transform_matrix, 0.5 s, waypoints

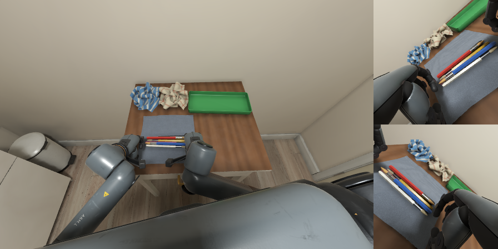R 364 -86 861, 0 -1 -100, 99 -15 0, 10, tips 17 28 108, 26 65 110, 6 44 75, -13 41 67. L 403 124 859, 0 1 -100, -97 23 0, 12, tips 18 -27 107, 26 -66 109, 6 -44 75, -13 -40 66. Base. Head -13 56. Camera 119 -16 1438, 54 -12 -83, -22 -98 0
right matrix: 0.149 0.989 -0.002 0.364 0.989 -0.149 -0.006 -0.086 -0.007 -0.001 -1.000 0.861; gripper: 0.010; thumb: 0.017 0.028 0.108; index: 0.026 0.065 0.110; middle: 0.006 0.044 0.075; ring: -0.013 0.041 0.067
left matrix: -0.235 -0.972 0.001 0.403 -0.972 0.235 0.009 0.124 -0.009 0.001 -1.000 0.859; gripper: 0.012; thumb: 0.018 -0.027 0.107; index: 0.026 -0.066 0.109; middle: 0.006 -0.044 0.075; ring: -0.013 -0.040 0.066
base: 0.000 0.000 0.000
head: -0.223 0.985

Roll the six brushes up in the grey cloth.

right matrix: 0.150 0.989 -0.001 0.364 0.989 -0.150 -0.006 -0.085 -0.006 0.000 -1.000 0.862; gripper: 0.096; thumb: 0.017 -0.013 0.121; index: 0.029 0.104 0.124; middle: 0.006 0.101 0.124; ring: -0.018 0.105 0.121
